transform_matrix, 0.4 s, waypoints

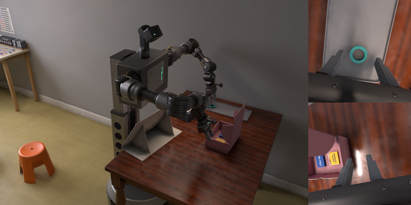R 548 -62 161, 38 18 -91, -3 -98 -21, 30. L 363 548 60, 25 -2 -97, -7 -100 0, 71. Base. Camera 921 -1431 1184, -42 76 -50, 87 49 1
right matrix: 0.923 -0.031 0.383 0.548 -0.108 -0.977 0.182 -0.062 0.369 -0.209 -0.906 0.161; gripper: 0.030
left matrix: 0.965 -0.073 0.253 0.363 -0.072 -0.997 -0.016 0.548 0.253 -0.002 -0.967 0.060; gripper: 0.071
base: 0.000 0.000 0.000

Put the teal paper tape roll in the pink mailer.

right matrix: 0.923 -0.031 0.383 0.549 -0.108 -0.977 0.182 -0.063 0.369 -0.209 -0.906 0.160
left matrix: 0.962 -0.076 0.261 0.362 -0.073 -0.997 -0.020 0.550 0.261 0.000 -0.965 0.018
